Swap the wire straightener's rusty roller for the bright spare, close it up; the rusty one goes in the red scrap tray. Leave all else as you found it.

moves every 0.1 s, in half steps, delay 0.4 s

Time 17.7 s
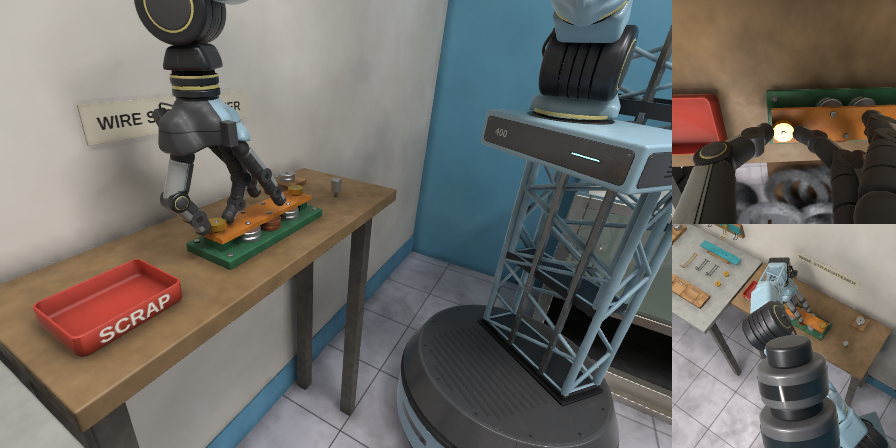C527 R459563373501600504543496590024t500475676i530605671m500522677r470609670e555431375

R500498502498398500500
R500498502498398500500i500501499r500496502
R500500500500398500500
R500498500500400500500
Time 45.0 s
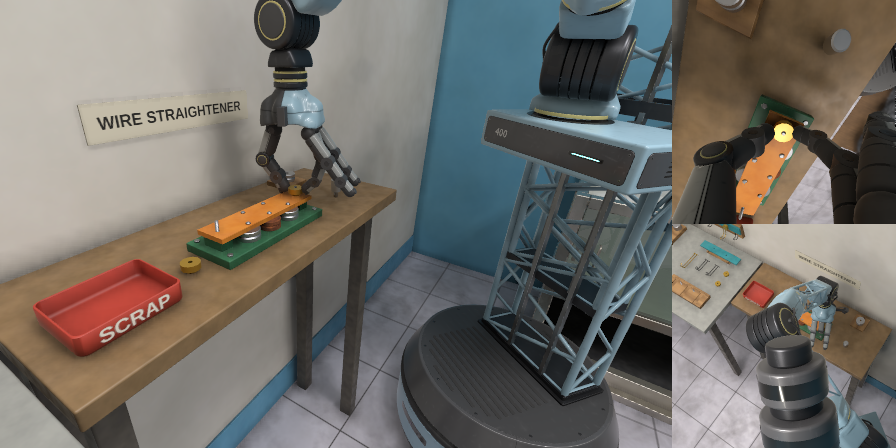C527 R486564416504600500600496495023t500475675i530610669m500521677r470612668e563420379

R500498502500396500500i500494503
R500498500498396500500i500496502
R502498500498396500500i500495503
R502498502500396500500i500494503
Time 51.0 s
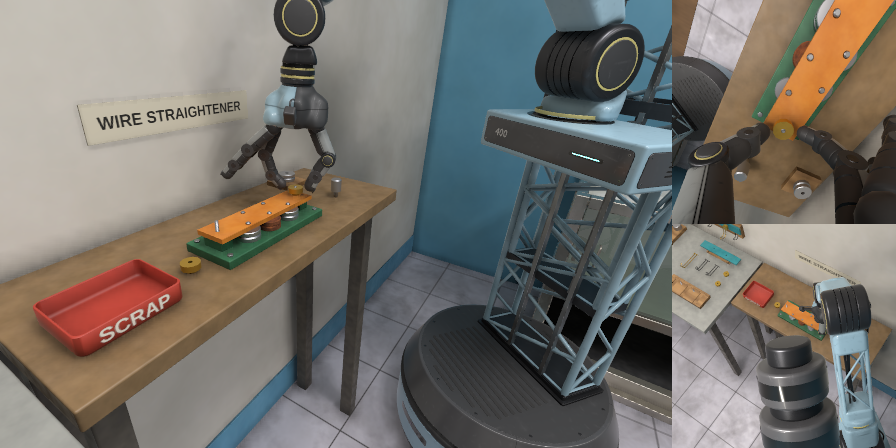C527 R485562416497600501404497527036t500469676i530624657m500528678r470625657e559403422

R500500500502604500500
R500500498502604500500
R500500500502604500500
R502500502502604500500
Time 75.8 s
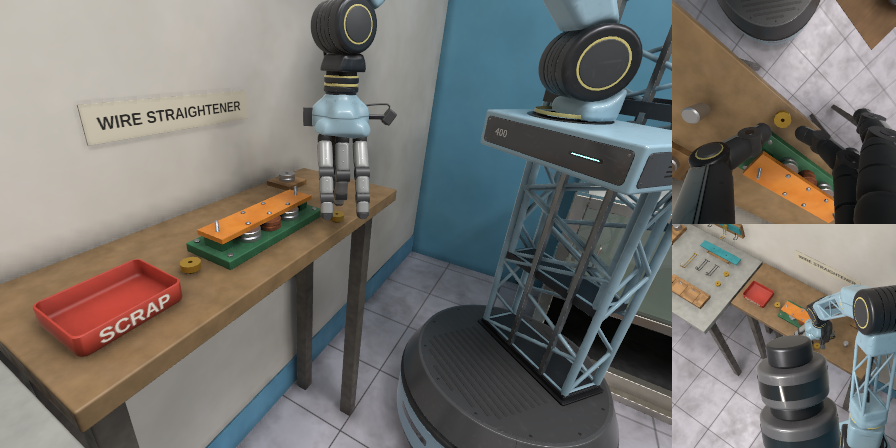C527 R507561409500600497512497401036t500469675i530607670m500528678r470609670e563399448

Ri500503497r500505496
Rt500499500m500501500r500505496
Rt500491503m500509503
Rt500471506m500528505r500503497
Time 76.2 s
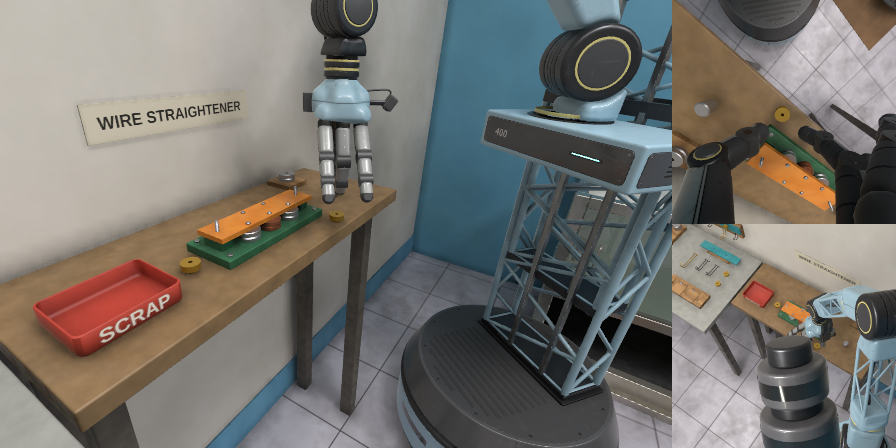C527 R506559409501600496512496401039t500468676i530622659m500530678r470618663e565397448

Rt500453503m500543503r500503497
Rt500449497m500546498r500504497
Ri500501500m500536495r500505496
Rt500480495r500503497
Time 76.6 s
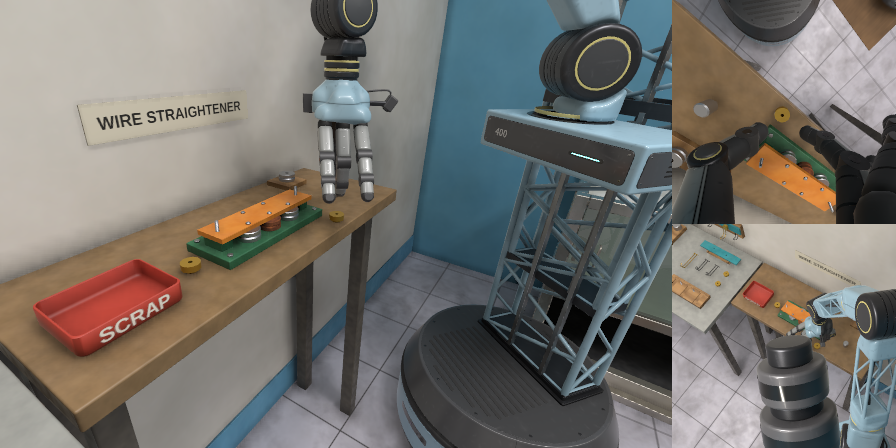C527 R506559409501600496512496401057t500459679i530624657m500540681r470622660e565397448

Rt500490497
hold
Rt500499499m500499499
R498500500500504500500t500505500m500495500
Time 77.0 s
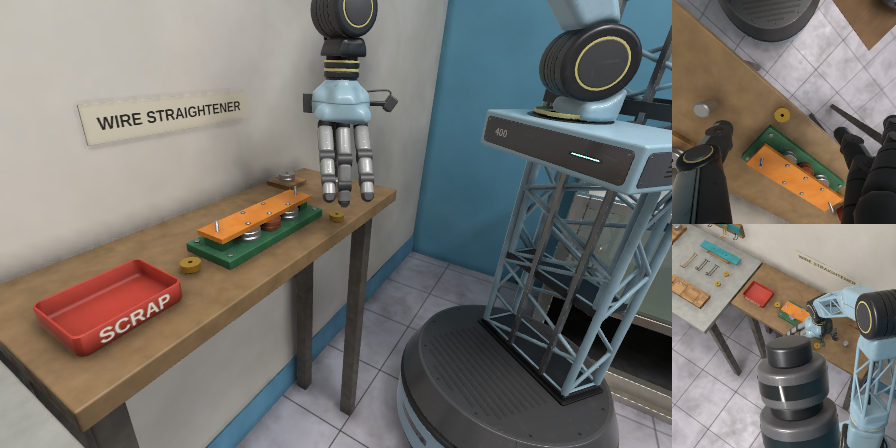C527 R506559409501600496512496401152t500412677i530625657m500588679r470625657e565397448

R494500499500510500500t500508500m500492500
R493500496500514500500t500510500m500491500
R491500496500518500500t500510499m500490499
R487500495502524500500t500509499m500490499
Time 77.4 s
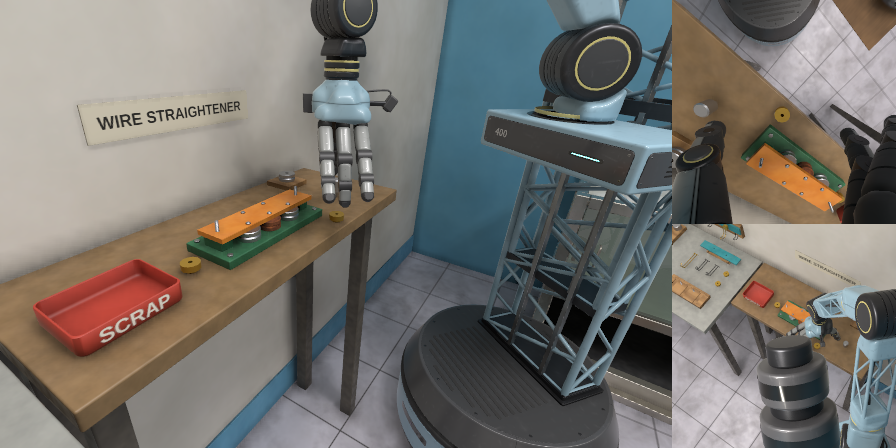C527 R506559409501600496511496401152t500410676i530625657m500588678r470621660e565397448

R485502493502530500500t500507499m500489499
R482502490500534500500t500506500m500489500
R479502491500538500500t500506500m500489500
R477502493502542500500t500507500m500489501
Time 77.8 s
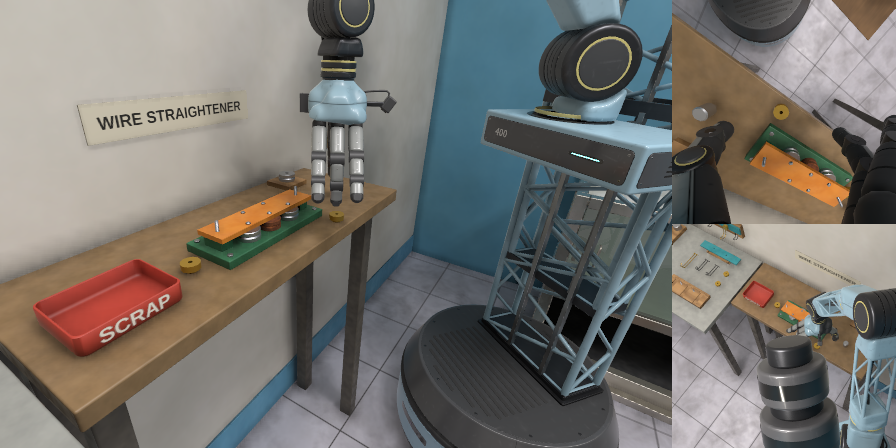C527 R504559409500600497498497400130t500422676i530625657m500575678r470621660e564398446

R476502489502544500500t500508499m500489500
R476500489500546500500t500508499m500489500
R475502491500546500500t500508500m500488500
R475502491502548500500t500509500m500488495
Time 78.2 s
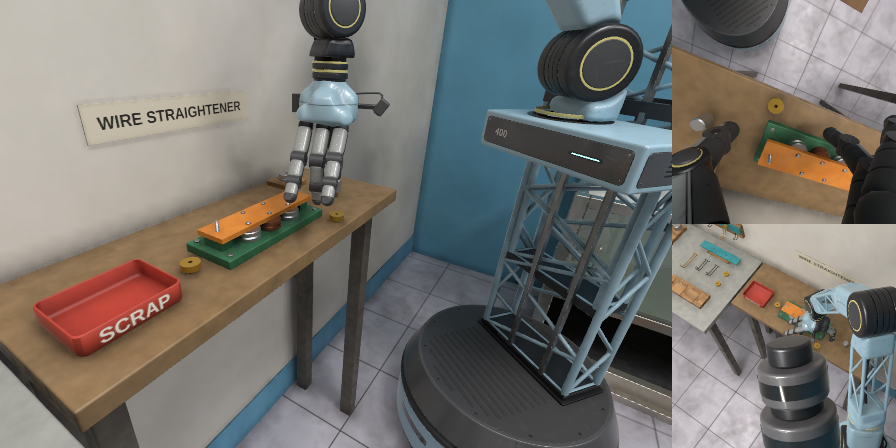C527 R500559407500600497471497404110t500429676i530625657m500562678r470621660e562399441

R476502489502546500500t500509500m500488490
R476502489502546500500t500510500m500493493
R475502491500546500500t500510500m500496492
R476502489500546500500t500509499m500497495
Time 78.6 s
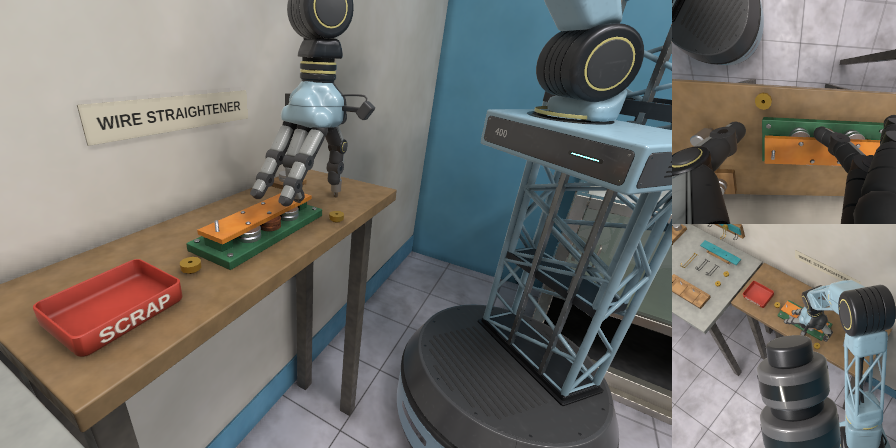C527 R495560405499600498441498420087t500437676i530625657m500548677r470621660e561400436

R474502488500546500500t500510494
R476502489502546500500t500511489m500499498
R476502489502546500500t500508494m500498499
R476502489500546500500t500503503i500496503m500493498r500501499
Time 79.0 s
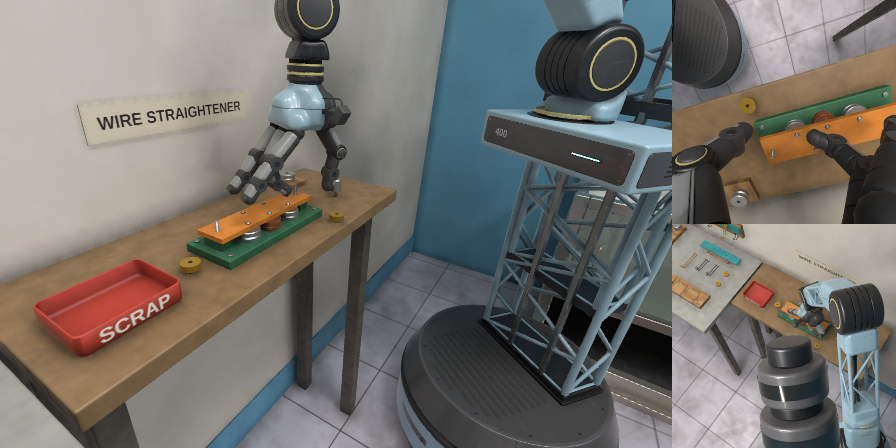C527 R490560402499600499417498444067t500448676i530625657m500538667r470621660e559402430

R474502490500548500500t500500498i500499500m500501500r500503497
R473502492500548500500t500502496i500501499m500501500
R476502489500546500500t500504497i500499501m500496499r500502498
R478502489500546500500t500499497i500502499m500502500r500504496
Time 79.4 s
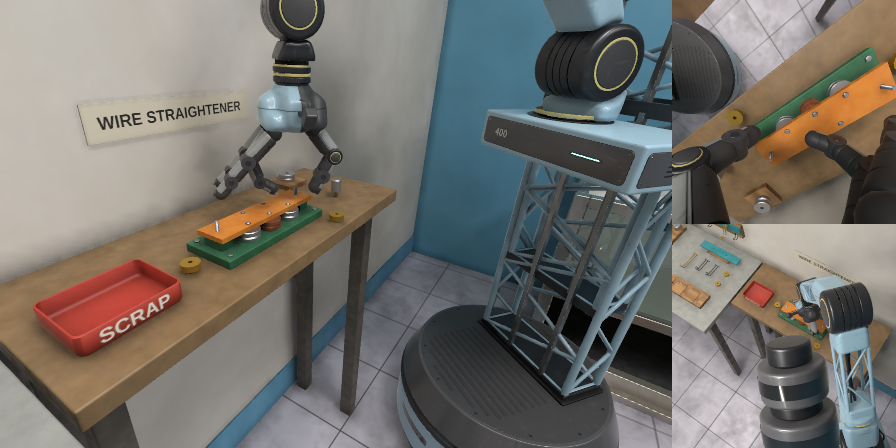C527 R485560400499600500403499475053t500459669i530624658m500535664r470621660e557404424

R475502491500544500500t500499497r500505496
R478502489500542500500t500499496r500503497
R479502491500538500500r500505496
R481502492500534500500
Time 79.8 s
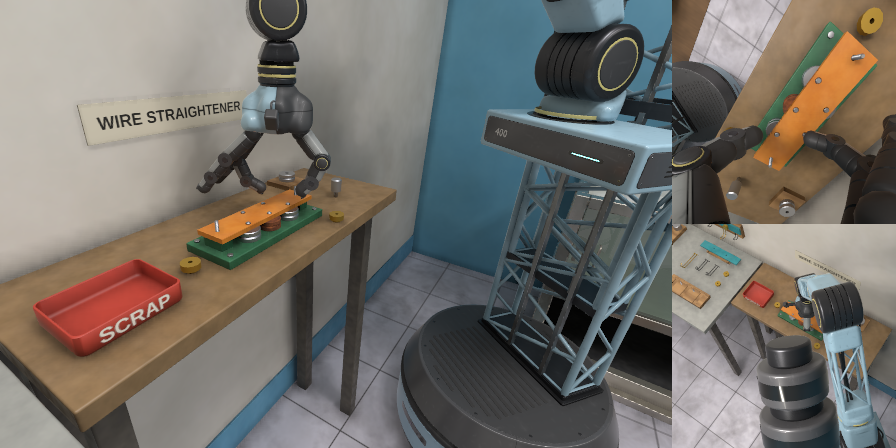C527 R479561398499600500400500509049t500461666i530623658m500533664r470619662e555407419

R483502494500530500500
R487502495502524500500
R491500496500518500500
R493498496500514500500
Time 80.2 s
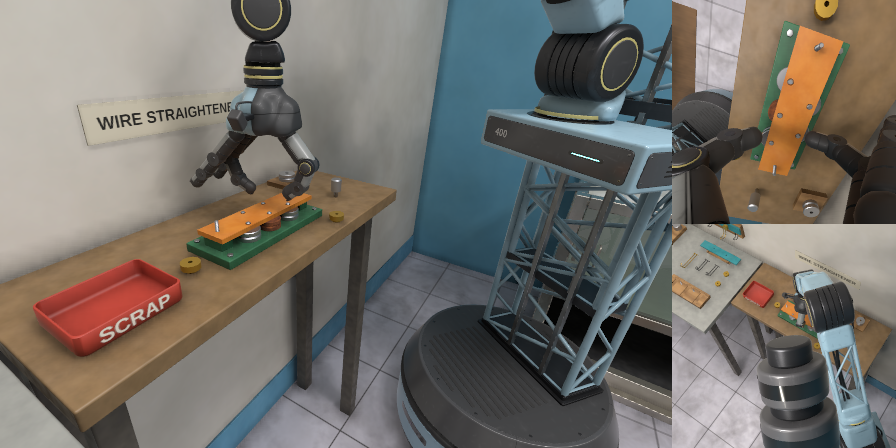C527 R475561396500600500407500537053t500460662i530625657m500537664r470624658e553409414

R494500499500510500500
hold
R500500498500502500500
hold
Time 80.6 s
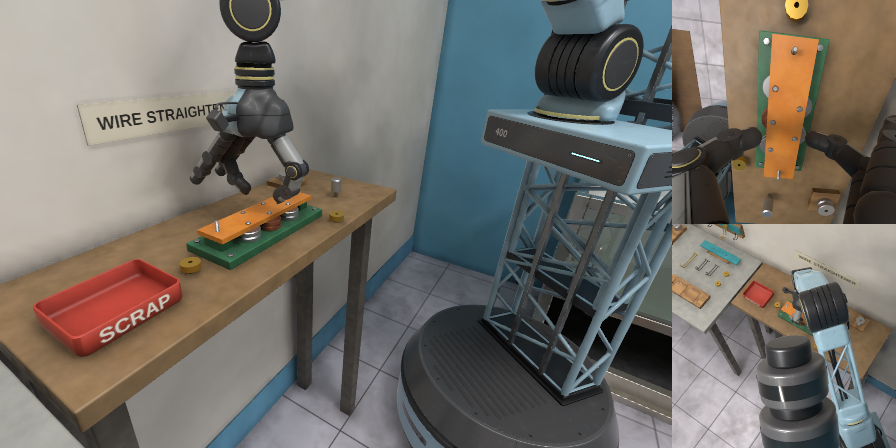C527 R473561395500600500414500550054t500460662i530625657m500537664r470625657e552411412

hold
hold
R500514502
R500526502500500502500
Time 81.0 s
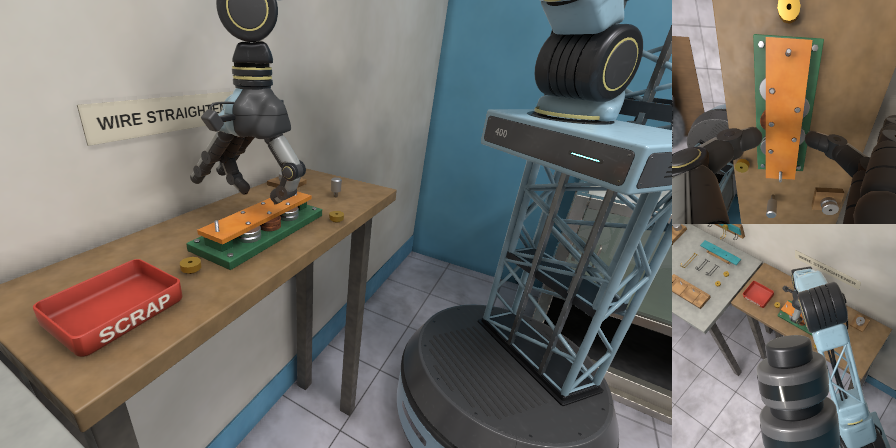C527 R472562395500600500415500553054t500460662i530625657m500537664r470625657e552411411

R500530500
R500526500
R500520500
R500516500
hold
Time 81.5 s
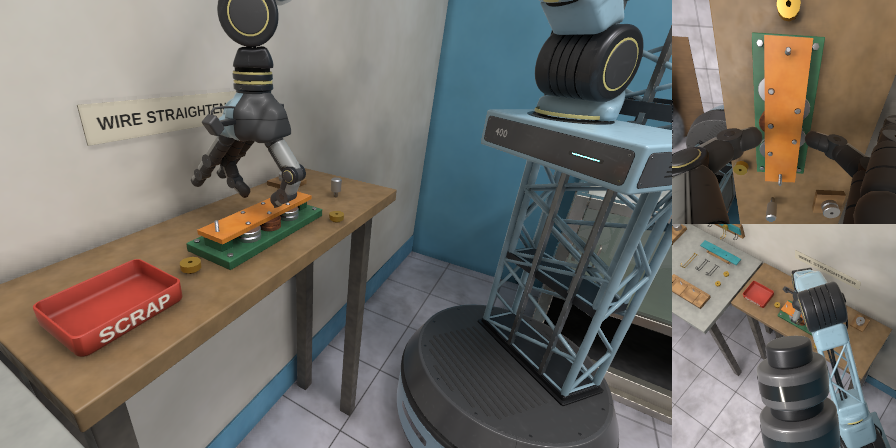C527 R472565395500600500415500553054t500460662i530625657m500537664r470625657e550413410

R500504500
Rt500502497m500498497
R500500500t500505496m500495496
Rt500505496
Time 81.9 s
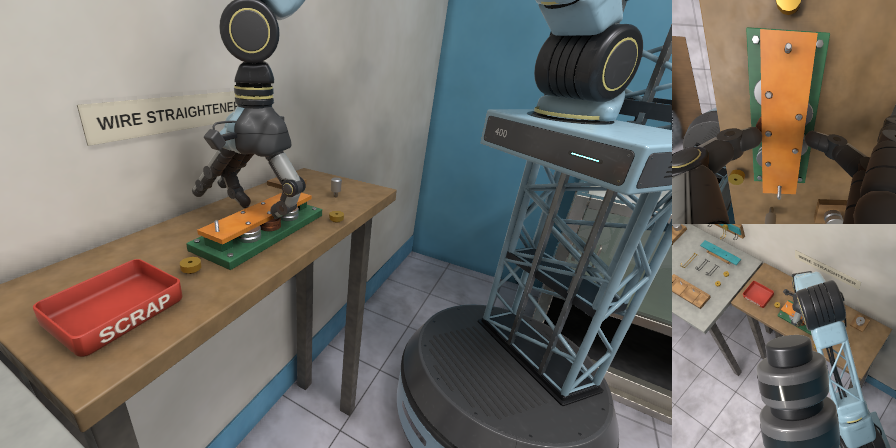C527 R472569395500600500415500553054t500460662i530625657m500537664r470625657e549415410

Rm500496498
Rm500496499
Rt500499503m500496499r500499500
Rt500505501i500496503m500487495r500496504
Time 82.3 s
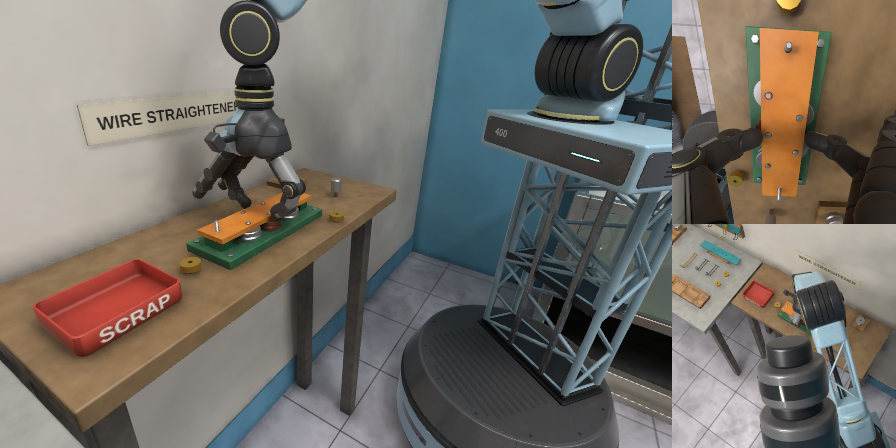C527 R472569395499600500415500553048t500463660i530625657m500534661r470625657e549415410

Rt500511498i500493506m500480491r500493506
Rt500514496i500492507m500478490r500492506
Rt500515494i500492506m500478490r500490508
Rt500515493i500492506r500493505
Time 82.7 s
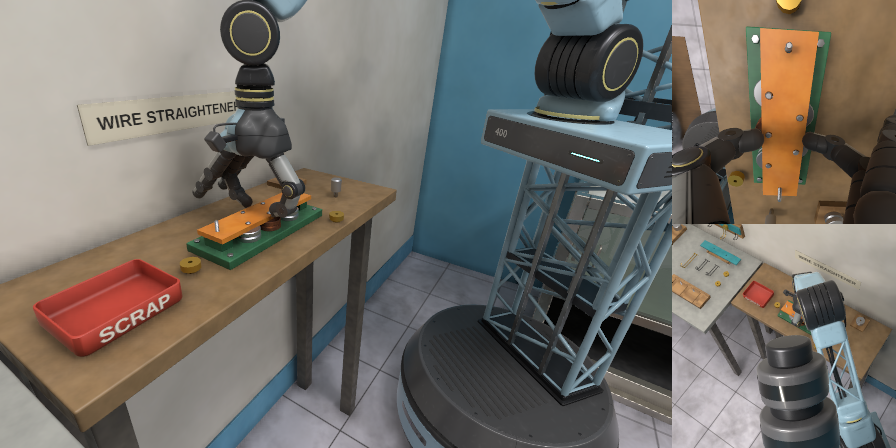C527 R472569395499600500415500553046t500463659i530625657m500532661r470624658e549415410

Ri500492506r500496502
Ri500492505
R500498500i500492505m500477490r500501499
R500490500
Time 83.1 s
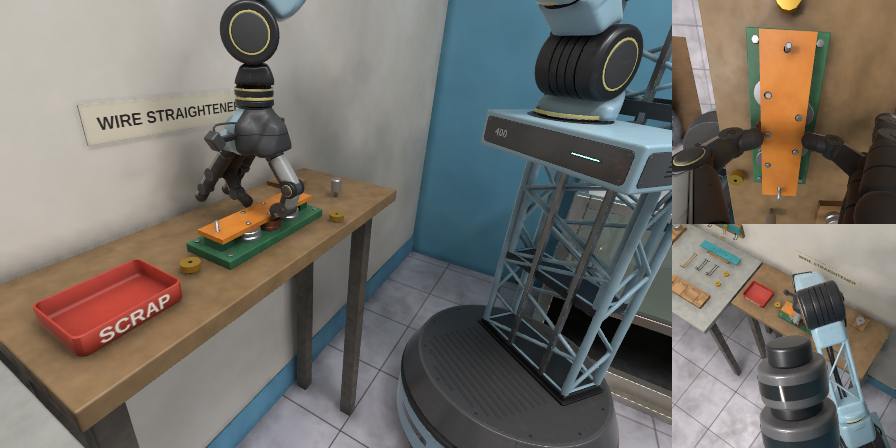C527 R472569395500600500415500553046t500463661i530615665m500532660r470611668e549415410

R500478500i500494503
R500466500
R500464500t500515493i500495503r500505497
R500464500i500495502
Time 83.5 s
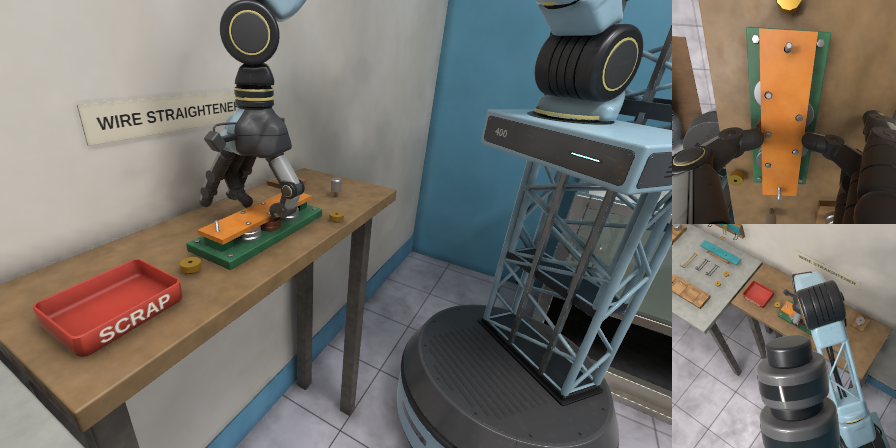C527 R472569395500600500415500553046t500463660i530606671m500532661r470603673e549414410

R500470500
R500482500
Ri500497501
R500498502
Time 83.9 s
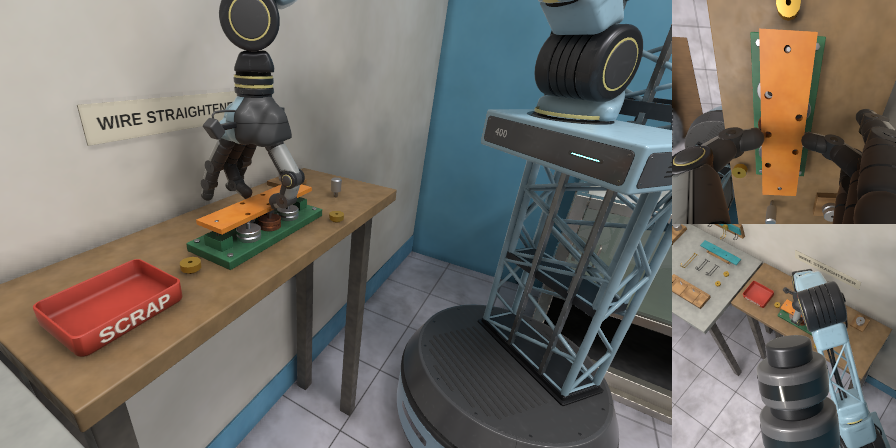C527 R472563395499600500415500553046t500463660i530600674m500532661r470604673e552411411

hold
hold
hold
R506490511500508500500
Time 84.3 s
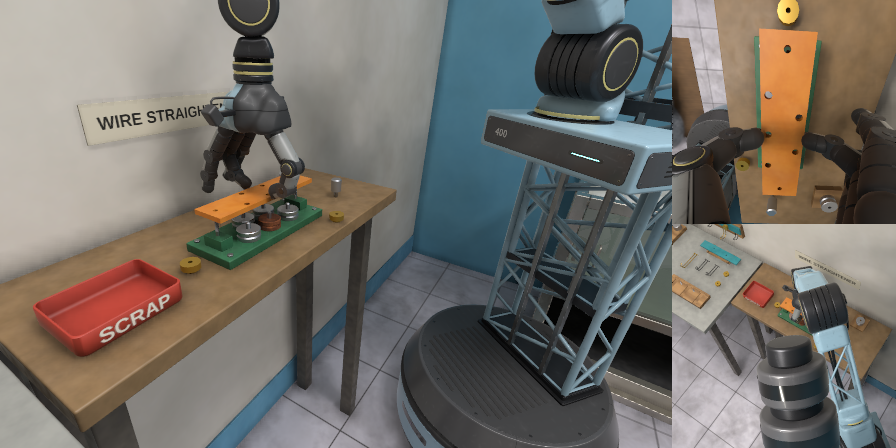C527 R472560395500600500415500553046t500463660i530595676m500532661r470608670e553410411

R514484530500520500500
R526484557500534500500
R536494578500544500500
R544500596500552500500
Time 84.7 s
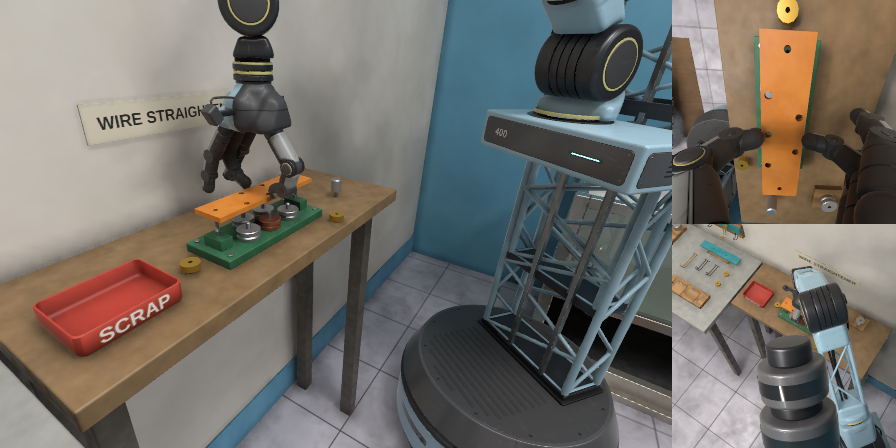C527 R472560395500600500416500554046t500463660i530595676m500532661r470608670e554410412

R549506603500556500500
R549508605500556498500
R549510605502556498500t500515492m500478491
R547508604502558498500
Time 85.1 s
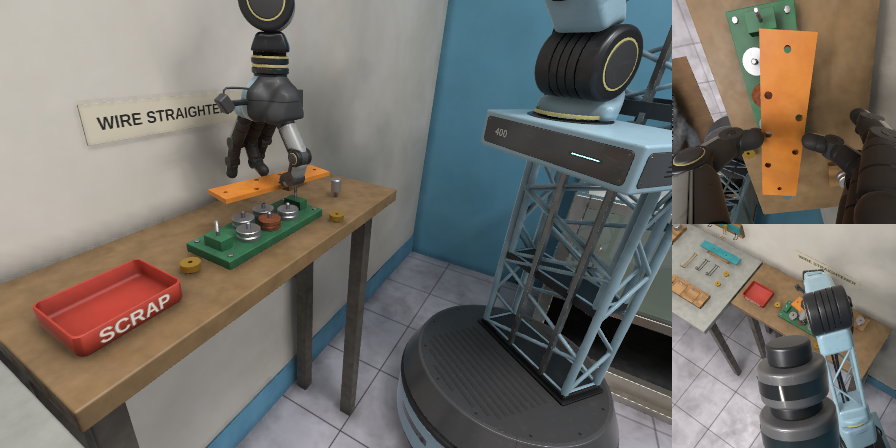C527 R479558410499600500436500577046t500463660i530595676m500532661r470608670e559405416

R549508603500558500500e507488534
R549510605500558500500e504490536
R548512607502556500500e501494533
R549516603502556498500
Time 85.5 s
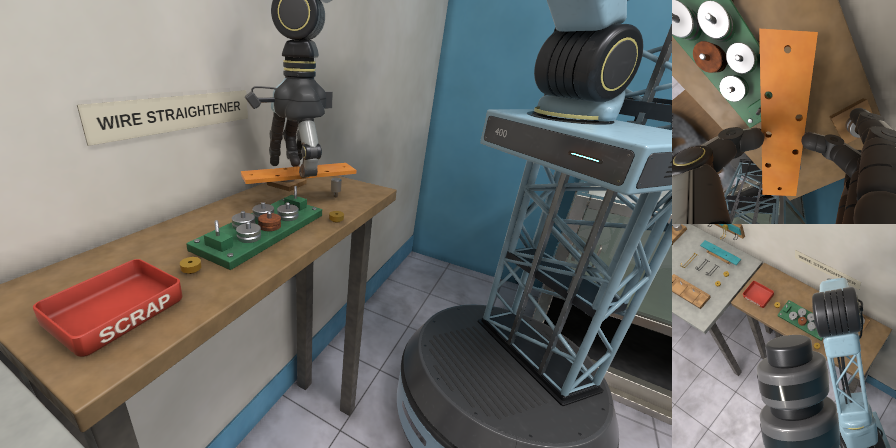C527 R489560432500600500472500596046t500464660i530595676m500532661r470608670e562402421

R546522600502556498500
R541536591500554500500
R535548573500550500500
R522552548502540500500
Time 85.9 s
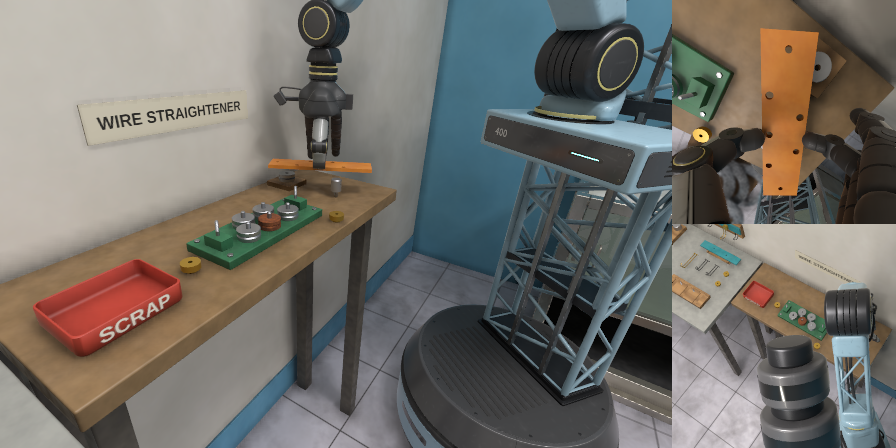C527 R500563454500600500514500599046t500464660i530595676m500533662r470608670e562400429

R509546523502526498500
R503532505502512498500
R500520500500504500500
hold
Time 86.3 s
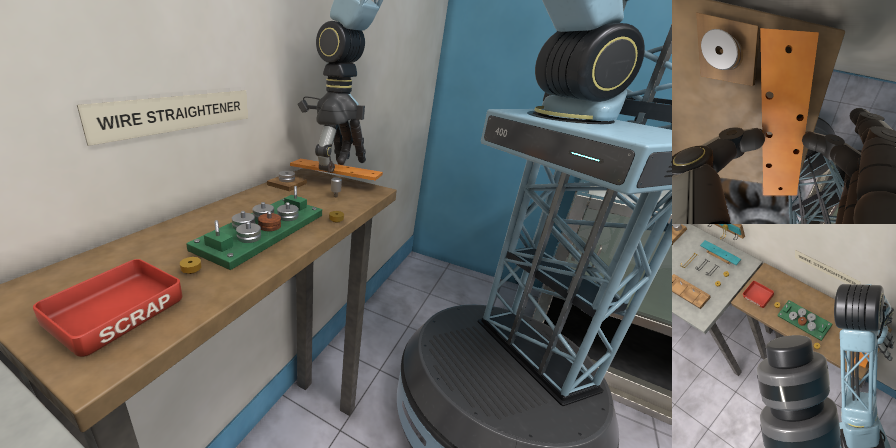C527 R507573469500600500548500588046t500464659i530595676m500533662r470608670e555404435

hold
R500500498
hold
Rt500511495m500482493
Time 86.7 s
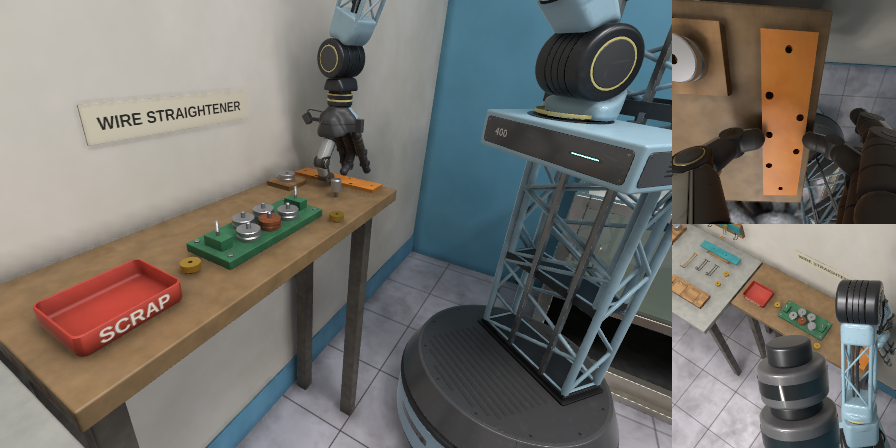C527 R507578470500600500553500585046t500464659i530595676m500533662r470608670e551407436

Rt500504499m500494498
Rt500500501m500500501
Rt500499502m500501502
R500496500t500499502m500502503
R500486500500494500500
R497472493500488500500t500501497i500530481m500501497r500516487
